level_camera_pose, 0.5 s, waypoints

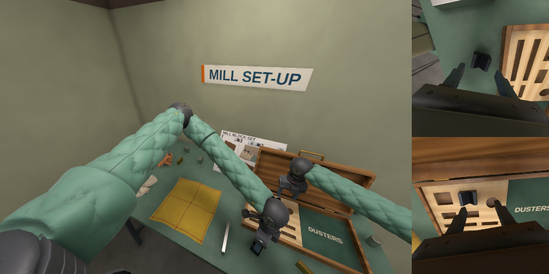R 416 647 441, 0 100 0, 96 0 -28, 62. L 223 665 250, 0 100 0, 65 0 76, 68. Base. Head 22 32. Camera 1612, 0 54 84, 100 1 0
R604662360500600500596500472062 L556666312500600500565500576068 B500500500 E500500

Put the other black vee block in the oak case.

R635659343500600501595500532062 L556671313500600500567500574068
